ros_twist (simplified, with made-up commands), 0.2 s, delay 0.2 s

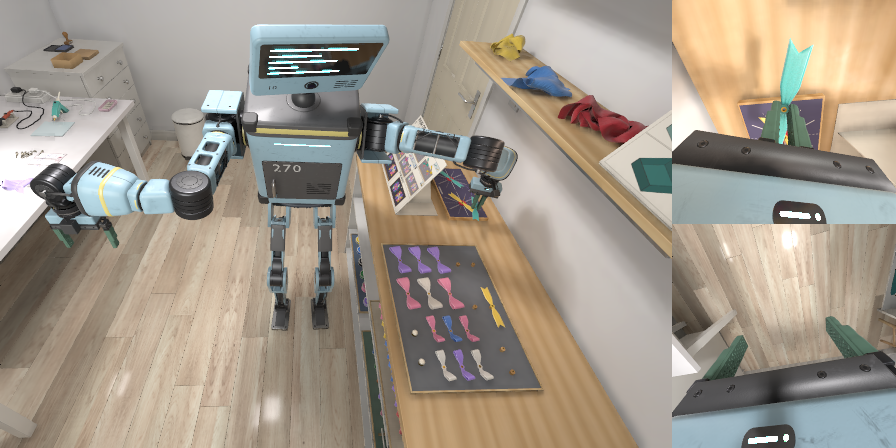R 376 -580 227, 0 0 -100, 0 100 0, 110. L 36 717 104, 0 -1 -100, -31 -95 1, 11. Base. Camera 1056 5 969, -72 10 -69, 6 100 8

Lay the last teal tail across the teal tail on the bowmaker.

right_twist: {linear: {x: 0.000, y: 0.000, z: 0.000}, angular: {x: 0.00, y: 0.00, z: 0.00}}
right_gripper: {position: 0.110}
left_twist: {linear: {x: -0.228, y: 0.020, z: 0.000}, angular: {x: 0.00, y: 0.00, z: -0.16}}
left_gripper: {position: 0.008}
cmd_vel: {linear: {x: 0.000, y: 0.000}, angular: {z: 0.00}}
